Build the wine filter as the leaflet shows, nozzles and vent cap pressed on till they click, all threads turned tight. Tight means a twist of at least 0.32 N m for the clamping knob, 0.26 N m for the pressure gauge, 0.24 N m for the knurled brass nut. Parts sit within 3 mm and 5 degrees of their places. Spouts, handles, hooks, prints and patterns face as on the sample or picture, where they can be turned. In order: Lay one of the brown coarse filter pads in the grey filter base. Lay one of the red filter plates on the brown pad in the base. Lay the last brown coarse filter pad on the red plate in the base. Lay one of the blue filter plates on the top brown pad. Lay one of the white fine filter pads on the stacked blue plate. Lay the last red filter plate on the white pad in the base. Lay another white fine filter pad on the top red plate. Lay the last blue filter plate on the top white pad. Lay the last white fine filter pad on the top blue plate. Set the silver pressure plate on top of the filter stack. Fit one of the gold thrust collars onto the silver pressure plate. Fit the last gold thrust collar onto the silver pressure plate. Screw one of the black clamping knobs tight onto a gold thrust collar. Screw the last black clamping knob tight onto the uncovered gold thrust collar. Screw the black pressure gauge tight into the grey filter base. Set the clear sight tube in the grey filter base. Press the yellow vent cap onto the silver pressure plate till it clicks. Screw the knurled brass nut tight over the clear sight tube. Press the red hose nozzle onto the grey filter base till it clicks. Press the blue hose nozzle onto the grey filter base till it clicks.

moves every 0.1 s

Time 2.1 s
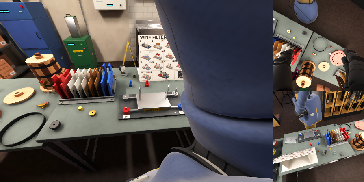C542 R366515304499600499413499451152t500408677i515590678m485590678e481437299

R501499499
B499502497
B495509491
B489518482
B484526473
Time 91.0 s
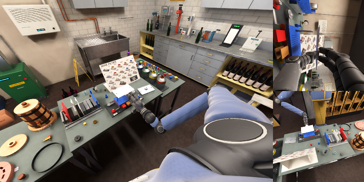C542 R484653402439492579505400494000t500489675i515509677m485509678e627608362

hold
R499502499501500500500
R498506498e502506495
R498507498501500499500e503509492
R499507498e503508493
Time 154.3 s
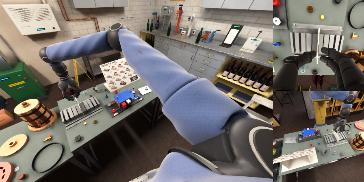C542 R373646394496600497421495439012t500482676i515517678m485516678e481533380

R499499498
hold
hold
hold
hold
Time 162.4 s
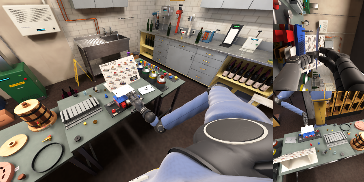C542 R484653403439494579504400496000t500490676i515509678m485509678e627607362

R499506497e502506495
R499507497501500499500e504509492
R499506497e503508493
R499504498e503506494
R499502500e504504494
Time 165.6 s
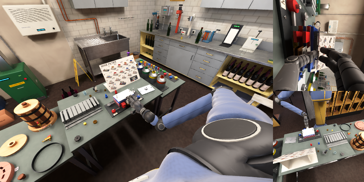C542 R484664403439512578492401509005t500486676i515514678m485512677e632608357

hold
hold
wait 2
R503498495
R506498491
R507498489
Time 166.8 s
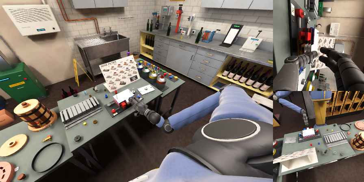C542 R490659394436518575484402511005t500486676i515514678m485513677e639601354

R502465497496491487500
R502465498496490486500t500499501
R506470500496490486500
R511476501496490487500
R512483501497492489500
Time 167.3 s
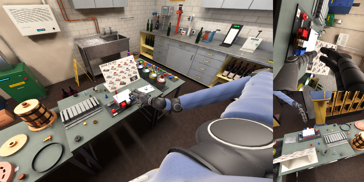C542 R494644395432539562460409513007t500484677i515514678m485514678e655572347

R507491500498495494500
hold
Re504499495
hold
hold
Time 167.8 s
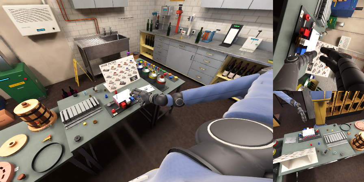C542 R495643395432542560456411513007t500484677i515514678m485514678e659568343

Re503502495
hold
hold
Re502503496
hold
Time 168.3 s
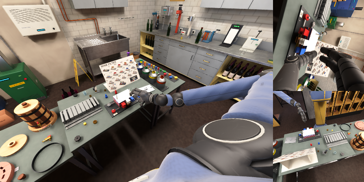C542 R495644395432542560456411513007t500484677i515514678m485514678e659570342

hold
Re503500496
hold
Re502502496
hold
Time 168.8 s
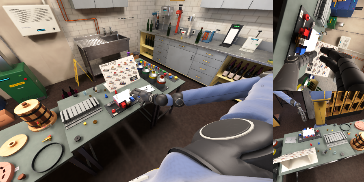C542 R495644395432542560456411513007t500484677i515514678m485514678e660571341

hold
Re502502496
hold
hold
Re502501496
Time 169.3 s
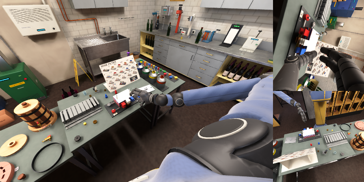C542 R495643395432542560456411513007t500484677i515514678m485514678e660573340

hold
Re503502495
hold
Re501501497
hold
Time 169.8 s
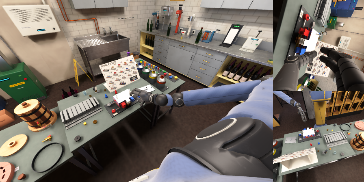C542 R495643395432542560456411513007t500484677i515514678m485514678e661575338

Re503502495
hold
Re502502496
hold
Re504503494
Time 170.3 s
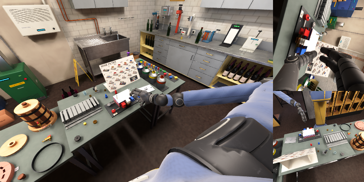C542 R495643395432542560456411513007t500484677i515514678m485514678e661578337

hold
Re502502496
R503496500500499498500t500494500i500505500m500506500e504492496
R512491501498495492500t500486500i500514500m500514500e508460500
R521487503496491487500t500482500i500518500m500518500
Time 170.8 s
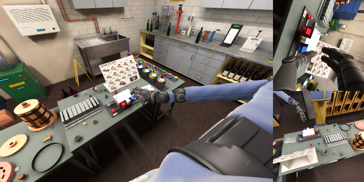C542 R498641395432548555449415512025t500475677i515522678m485522678e663574335

R527489505495490485500m500514500
R531490506495490484500
R533492506495489484500
R535494506495489484500
R536496507495490484500
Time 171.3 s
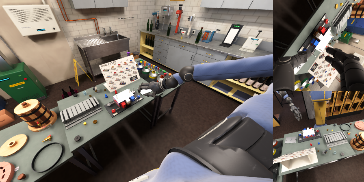C542 R517638399440571537425434506045t500465677i515533678m485533678e665540334

R536496507495490484500
R536496507495490484500
R536496507495490484500
R536496507496490484500
R536497507496490484500e491483507
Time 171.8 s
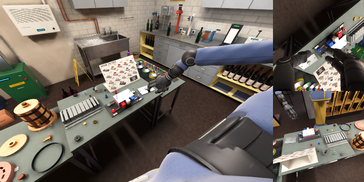C542 R537637403458588521409458494045t500465677i515533678m485533678e663527333

R536497507495489484500e487479511
R536497507495489484500e484473512
R536497507495490484500
R535497506496490484500
R535497506496490484500
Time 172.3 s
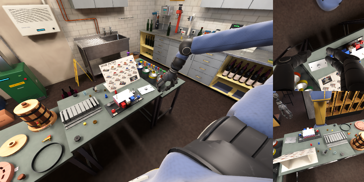C542 R558636407482598507404484478045t500465677i515533678m485533678e654511339

R533497505496491485500
R525497504497493488500
R518497502498495491500
R513498501498497494500
R508498500499498497500
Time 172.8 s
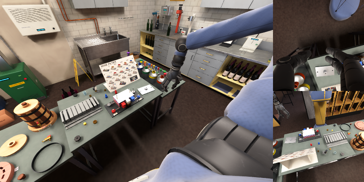C542 R570636409499600500405499468045t500465677i515533678m485533678e643497344

hold
R500498498500500499500
hold
hold
B501500500
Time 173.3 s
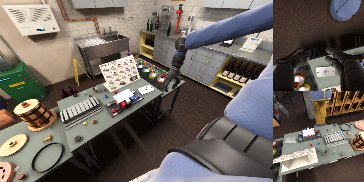C542 R570636409500600500405500468045t500465677i515533678m485533678e642496345

B507497503
B517493508
B528490513
B537486516
B543483519
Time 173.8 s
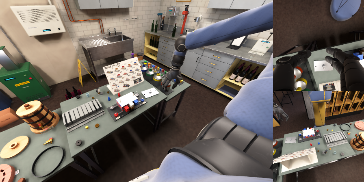C542 R570636410500600500405500468045t500465677i515533678m485533678e642496343

B547482522
B549482523
B548482522
B545484520
B539486518
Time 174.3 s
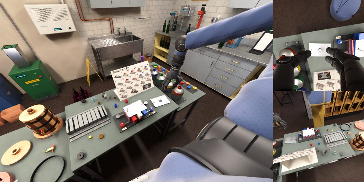C543 R570636408500600500405500468045t500465677i515533678m485533678e643496341

B531488515
B521492510
B510496505
hold
R500497497
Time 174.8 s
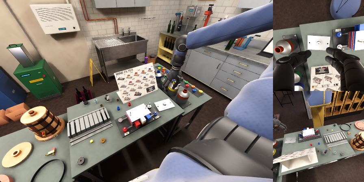C542 R570635408500600500405500468045t500465677i515533678m485533678e642496344

hold
hold
hold
hold
hold
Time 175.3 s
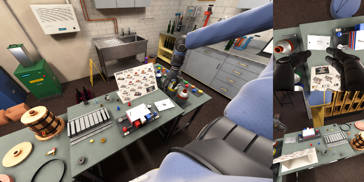C542 R570636409500600500405500468045t500465677i515533678m485533678e641496345

hold
hold
R499508499
R499519500
R499531500
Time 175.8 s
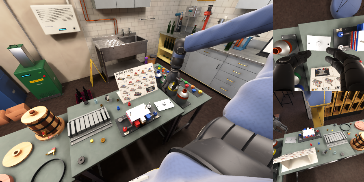C542 R570642409500600500405500468045t500465677i515533678m485533678e641498347

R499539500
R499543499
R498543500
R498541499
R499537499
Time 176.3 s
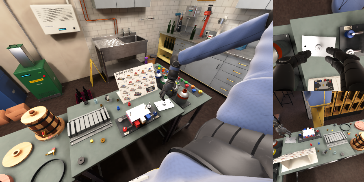C542 R569666409501600499405501468045t500465677i515533678m485533678e636509358

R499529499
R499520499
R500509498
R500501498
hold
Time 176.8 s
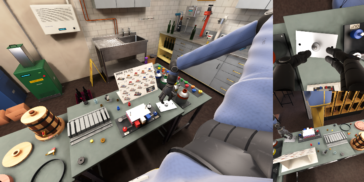C542 R569675409500600500405500468045t500465677i515533678m485533678e635514361

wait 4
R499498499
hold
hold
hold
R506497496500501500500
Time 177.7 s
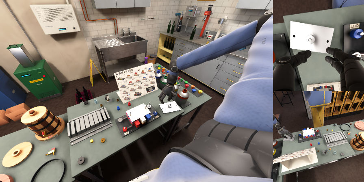C542 R569674410500600500405500468045t500465677i515533678m485533678e635514361

R512495492500503500500
R518496488500504500500
R521498486500505500500
R518500487500504500500
R513501490500503500500
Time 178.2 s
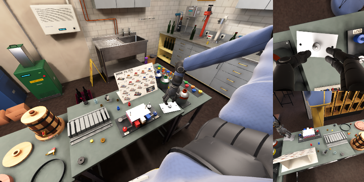C542 R578674405499600500403500475045t500465677i515533678m485533678e646518352

R506500495
hold
hold
hold
hold
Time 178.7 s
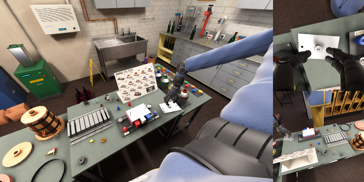C542 R580674403500600500403500476045t500465677i515533678m485533678e647519351

hold
R502506498500501500500e497503504
R503513498e498507505
R502515498e498512506
R500514498
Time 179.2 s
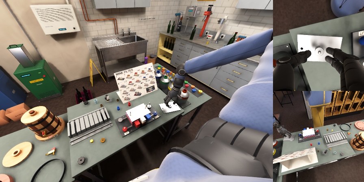C542 R581679403500600500403500477045t500465677i515533678m485533678e646521353

R500511498
R500508498
R499504498
R499502498
R500500499
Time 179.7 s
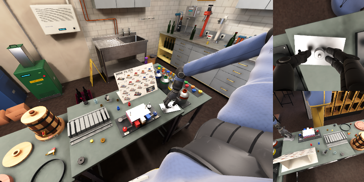C542 R581684403500600500403500477045t500465677i515533678m485533678e645524354

R500499499
hold
Rt500505500i500496500m500496500
Rt500513500i500488500m500488500
Rt500513500i500488500m500488500
Rt500504500i500493500m500493500
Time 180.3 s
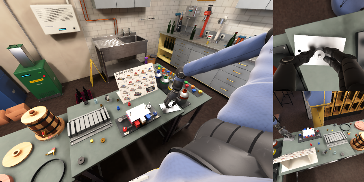C542 R581684403500600500403500477027t500475677i515525678m485525678e645524354

Rt500508497i500494498m500495498
Rt500520491i500485494m500486494
Rt500530485i500477490m500478490
hold
R500496498t500530486i500476491m500478492
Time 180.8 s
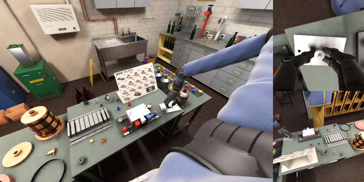C542 R581685403500600500403500477023t500478676i515523677m485522677e645524354

R500489498
R499481499
R497477498
R494474496500499499500
R486470493500498499500
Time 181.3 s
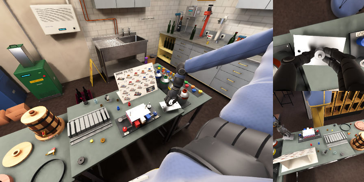C542 R579675402500600500403500476023t500478676i515524678m485522677e647520351

R477465490500497500500
R471461487500496500500
R468459485500496500500
R466460484499496500500
R465462483499496500500
